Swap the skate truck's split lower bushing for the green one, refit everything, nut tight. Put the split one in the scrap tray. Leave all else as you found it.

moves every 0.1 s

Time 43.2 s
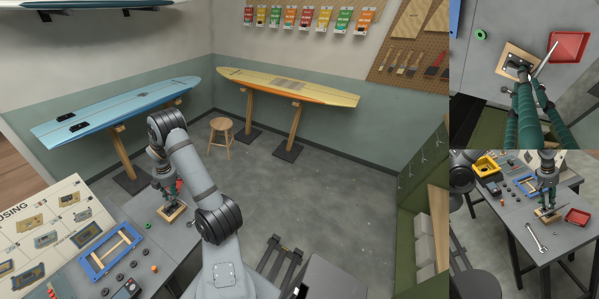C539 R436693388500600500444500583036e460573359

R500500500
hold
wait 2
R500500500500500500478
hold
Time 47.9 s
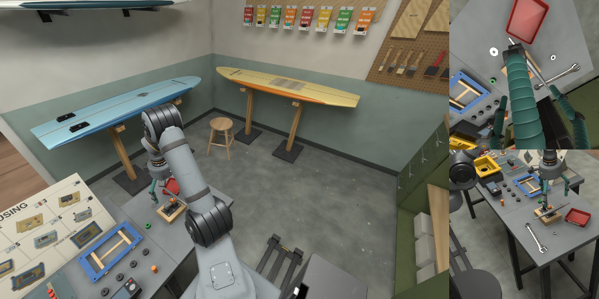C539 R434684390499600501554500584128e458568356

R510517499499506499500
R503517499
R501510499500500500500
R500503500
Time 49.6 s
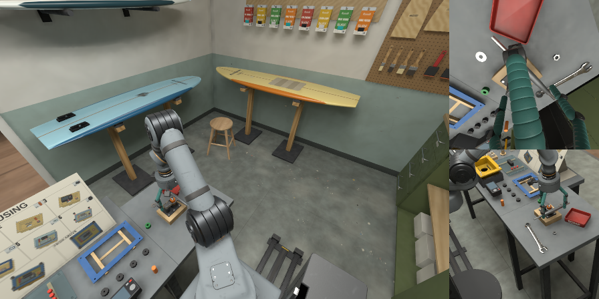C539 R437699389500600500559500581128e456576362

hold
hold
hold
hold
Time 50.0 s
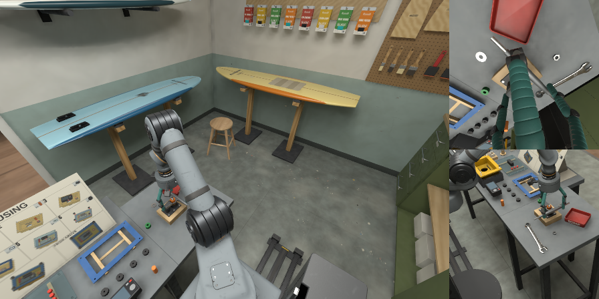C539 R437699389500600500559500581115e456576362

hold
hold
hold
R500498500
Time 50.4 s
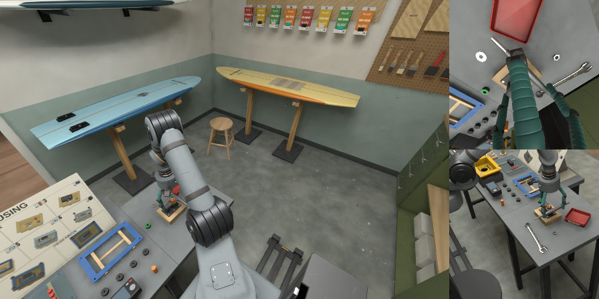C539 R437699389500600500559500581114e456575362

R500495500
R500489500
R500482500
R500475500
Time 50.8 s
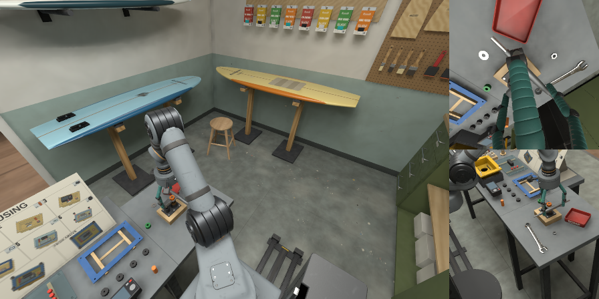C540 R437693389500600500559500581114e457573360

R500472500
R501474501
R502478503
R505485508
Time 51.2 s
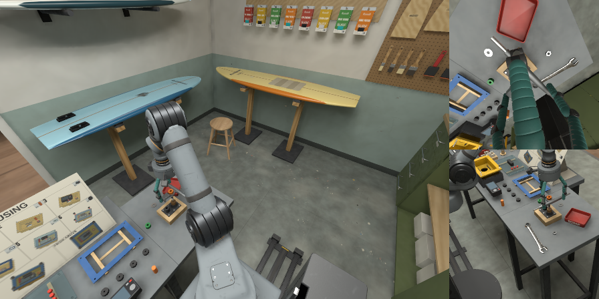C539 R438682390500600500559500581114e461567356

R510493514499500500500
R514499521
R518502527499500501500
R521504530499501502500
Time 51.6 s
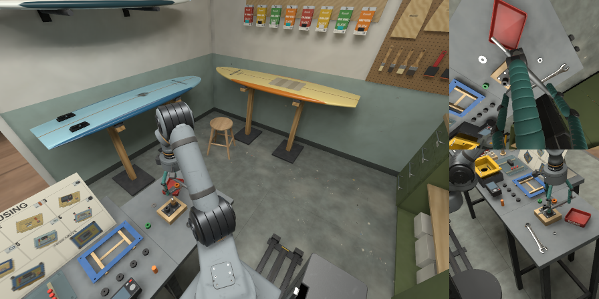C539 R444682400499600498559502581114e465569361

R522505532
R523505534499500501500
R522505534499500501500
R522507533499500502500
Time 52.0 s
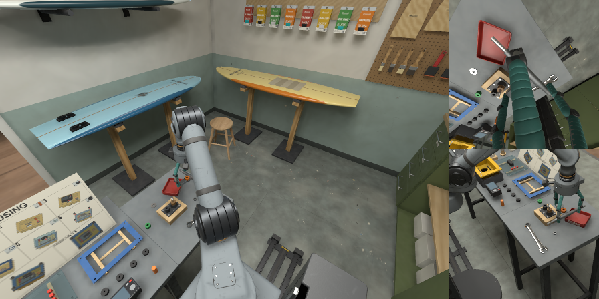C540 R454685414497600495559505581114e472576370

R521510531499500502500
R517516526498500502500
R512522519497500503500
R507529512496500504500
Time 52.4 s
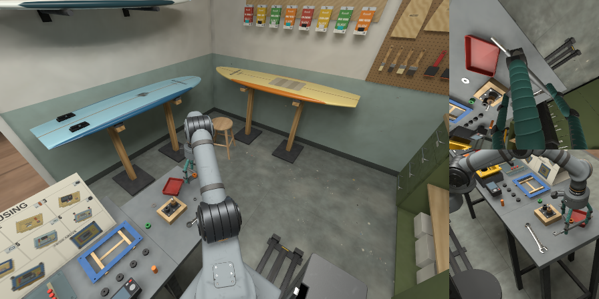C540 R461693424494599490558512580114e478589380

R504534507495500505500
R501535503496500504500
R500533501496500504500
R499526499
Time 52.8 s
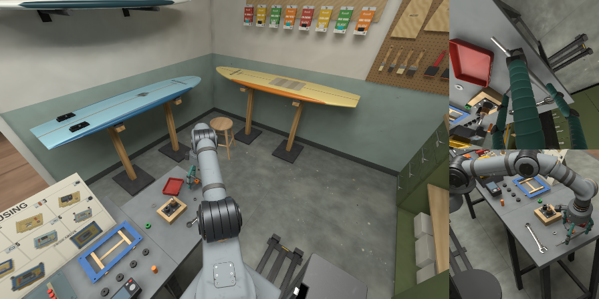C540 R461706425488598483557521579114e481606386

R499520499499501501500
R498513498
R498508498
R499504499
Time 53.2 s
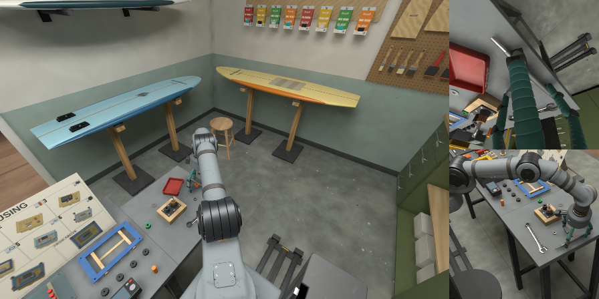C540 R461713424487598482558522579114e481612387

hold
hold
R500500500500500500514
hold
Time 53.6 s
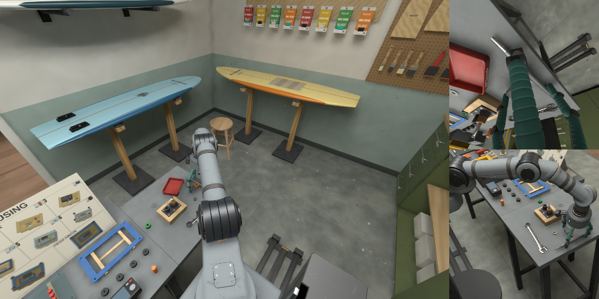C539 R461713424487598482558522579117e480612387

hold
hold
hold
hold
R500496501
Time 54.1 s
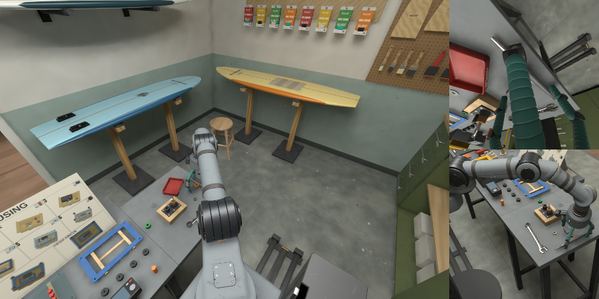C539 R461713424487598482558522579128e480612387

R501489502
R502484503
R503482503
R503486502
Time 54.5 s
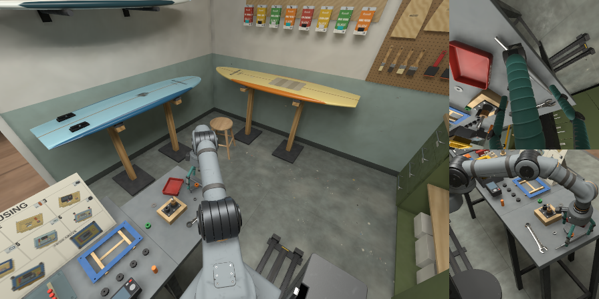C539 R461707426487598483558522579128e481608387

R501494501
R500499500
hold
hold
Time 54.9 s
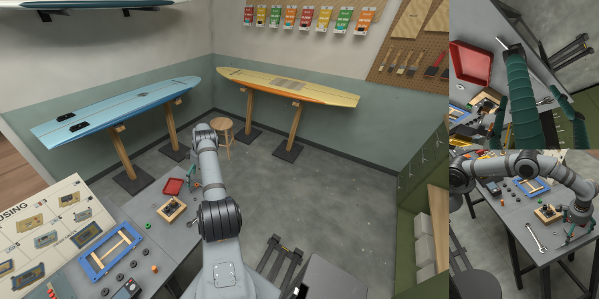C540 R462706426487598482558522579128e481607387

R500493500502500499460
R500485500504500497460
R500472499507500494460
R498463497510502492460
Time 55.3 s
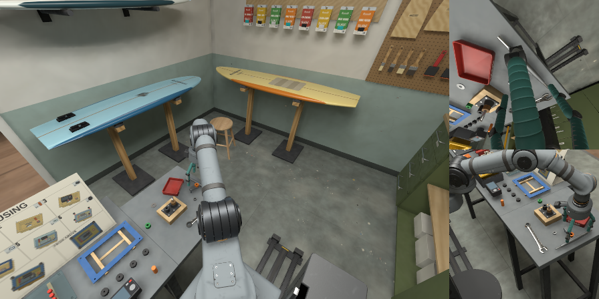C540 R462699426492599488559514580118e479597384

R492463488509510492460
R485469477506519493460e485457471
R477479466503526496460
R473488459501531498460
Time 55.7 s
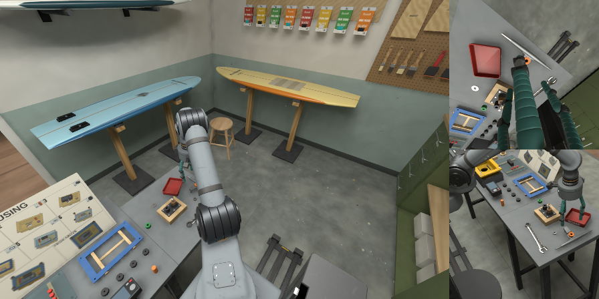C539 R456686417499600501578500563082e473578372

R471492456499533499460
R470492456498534500463
R471492457499534500500
R473494460499532500500
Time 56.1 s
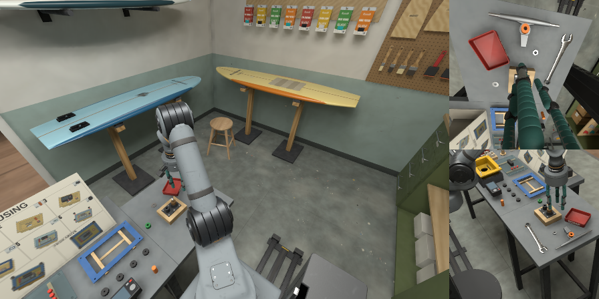C540 R443682398500600501598500518046e464568360

R478499467499525500500
R485505477499518500500
R493511489499509500500
R498513497499503500500
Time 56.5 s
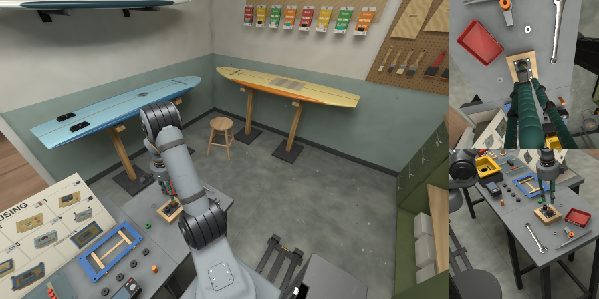C539 R436684388500600501599500490036e458566355

R500509500
hold
hold
hold
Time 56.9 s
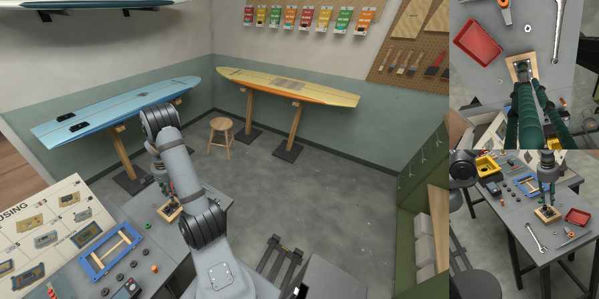C539 R436686388500600500599500489036e457567356

R500507500
R500514500
R499523500
R500528500
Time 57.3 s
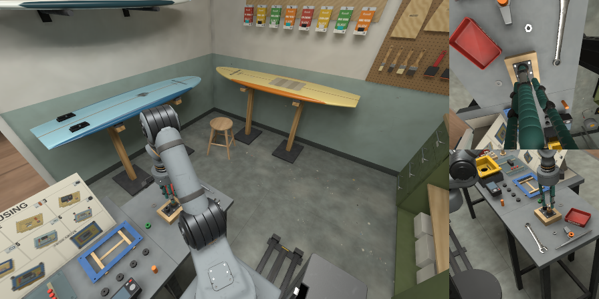C539 R436692388500600500599500489036e455571358

R500524500
R500515500
R500507500
hold
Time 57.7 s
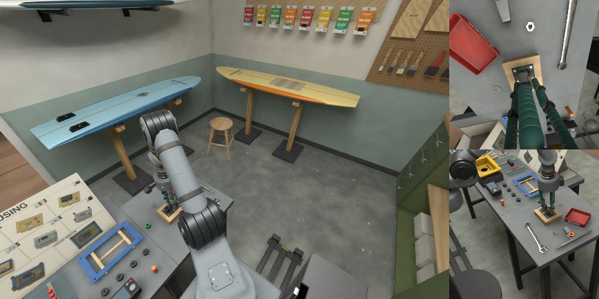C539 R436700388500600500599500489036e453575362

hold
hold
R500500500500500500476
hold
hold
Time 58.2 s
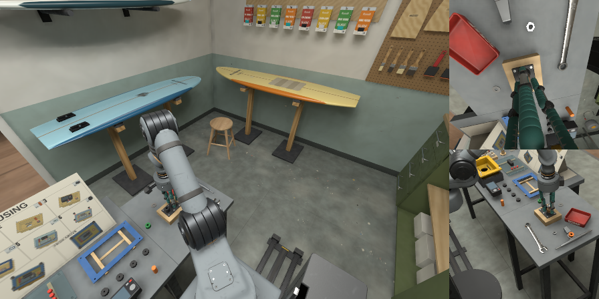C539 R436700388500600500599500489029e453575362

hold
hold
hold
hold
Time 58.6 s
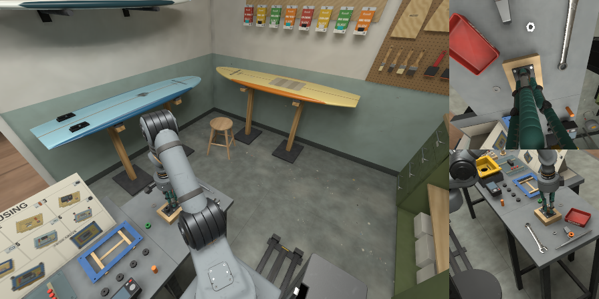C539 R436700388500600500599500489023e453575362

hold
R500496500
R500489500
R500478500
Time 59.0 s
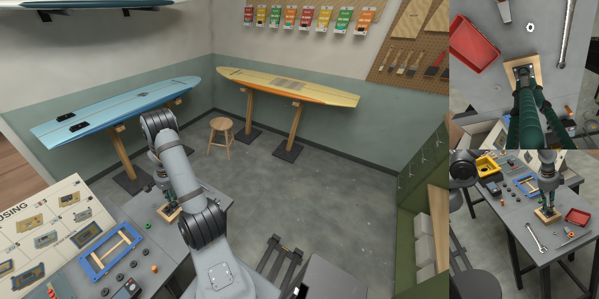C540 R436696388500600500599500489022e454574360

R500466499
R499464502
R498471507
R494485518
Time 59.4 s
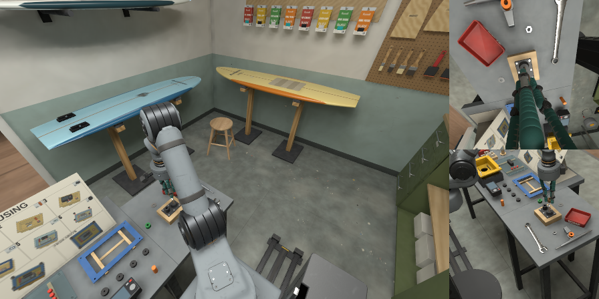C539 R435683390500600500599500489022e458567355

R489499532
R486508543
R485511548
R485513549
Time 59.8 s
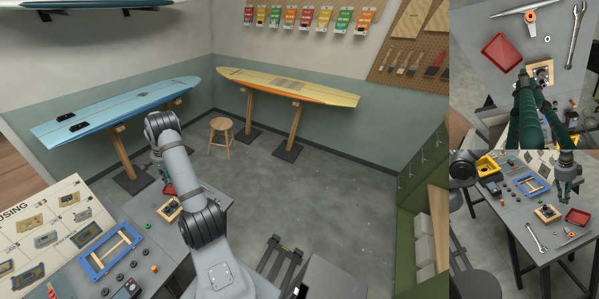C540 R430686408501600499599499489022e454578364

R485517547
R488523538
R492530524
R496530512
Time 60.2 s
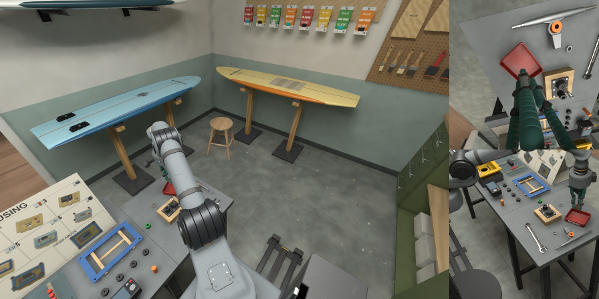C540 R425697421501600499599499489022e451597374

R499524504
R499515501
hold
hold
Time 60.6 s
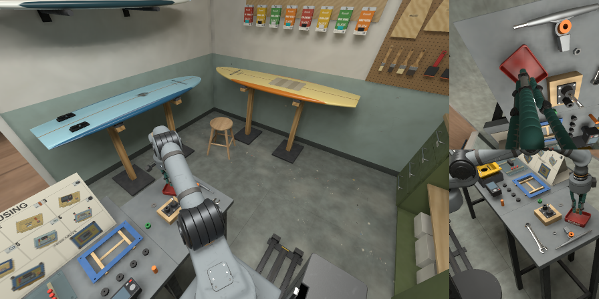C540 R425702422500600500599500489022e450602375

R500500500
hold
hold
R502505501
R504510502
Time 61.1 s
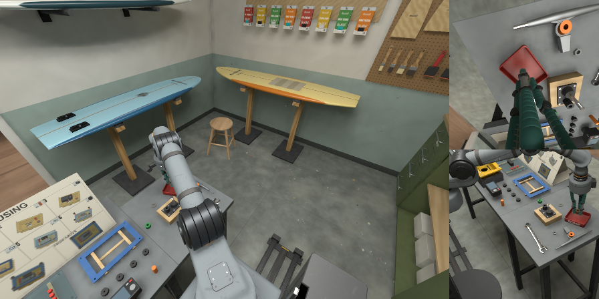C539 R426703422500600500599500489022e450603376

R505517502
R504520502
R502517501
R501510500
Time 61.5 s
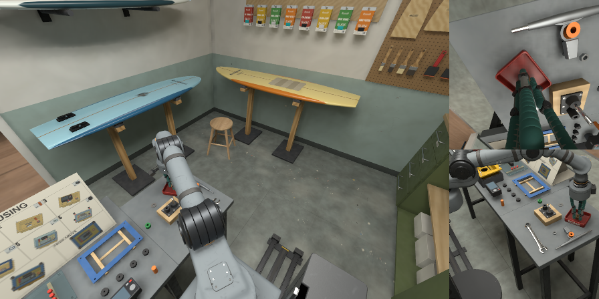C540 R427710423500600500599500489022e451608377

R500504500
hold
hold
R500499500500500500511
hold
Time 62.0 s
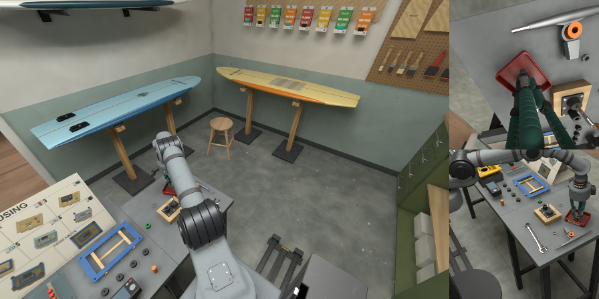C539 R427711423500600500599500489022e451608377

R500498500
R500496500
R500491500
R500484500
